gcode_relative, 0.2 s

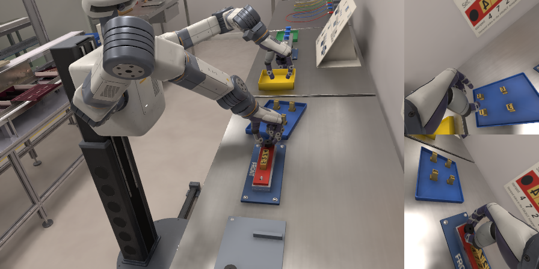R 522 -84 58, 2 -2 -100, 79 61 1, 20, tips 14 29 124, 23 64 125, 6 65 126, -10 43 56, -22 42 51. L 542 178 161, 0 0 -100, -100 1 0, 22, tips 15 -21 124, 15 -73 125, 6 -43 74, -10 -40 66, -21 -39 60. Base. Camera 639 -942 612, -30 81 -51, 95 27 -14

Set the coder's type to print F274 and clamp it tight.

T1 G91 G1 X0.8 Y0.7 Z-0.1 A0.4 B-0.2 C-18.4 S5.2
T1 M100 (thumb) 0.5 2.6 -1.1
T1 M100 (index) 0.7 -1.5 -0.8
T1 M100 (middle) -0.1 -3.1 -1.8
T2 G91 G1 X0.0 Y0.0 Z0.0 A0.0 B0.0 C0.0 S21.7
